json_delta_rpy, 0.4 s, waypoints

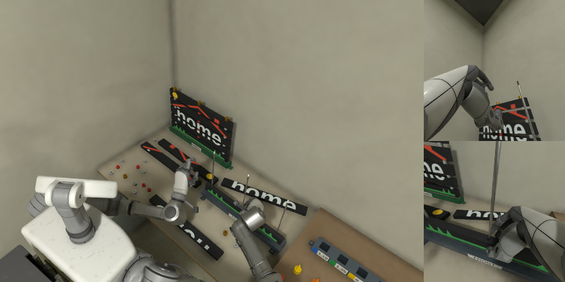R 664 -223 82, 8 46 -88, 99 -13 1, 30, tips 15 27 134, 27 74 136, 6 74 135, -11 46 63. L 613 19 267, 98 10 -17, -12 -35 -93, 33, tips 14 -17 125, 16 -84 126, 7 -47 80, -11 -43 71. Base. Camera -131 -519 1270, 62 39 -68, 56 -83 4

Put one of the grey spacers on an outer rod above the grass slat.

{"right": {"position": {"x": -3.1, "y": -15.6, "z": 29.5}, "rotation": {"roll": 0.0, "pitch": 0.1, "yaw": 0.0}, "grip": 0.34, "thumb": {"thumb_x": -0.2, "thumb_y": -3.2, "thumb_z": -0.2}, "index": {"index_x": -1.2, "index_y": 2.6, "index_z": -0.2}, "middle": {"middle_x": 0.0, "middle_y": 3.3, "middle_z": 0.0}, "ring": {"ring_x": 0.0, "ring_y": -2.0, "ring_z": 8.5}}, "left": {"position": {"x": -10.6, "y": 137.6, "z": -59.5}, "rotation": {"roll": -18.0, "pitch": 12.0, "yaw": 15.1}, "grip": 0.17, "thumb": {"thumb_x": 1.1, "thumb_y": -7.1, "thumb_z": -2.1}, "index": {"index_x": 0.9, "index_y": 11.6, "index_z": -2.8}, "middle": {"middle_x": 0.0, "middle_y": 0.0, "middle_z": -0.1}, "ring": {"ring_x": -0.2, "ring_y": -0.2, "ring_z": 0.3}}, "base": {"forward": 0.0, "left": 0.1, "turn_left": 0.0}}
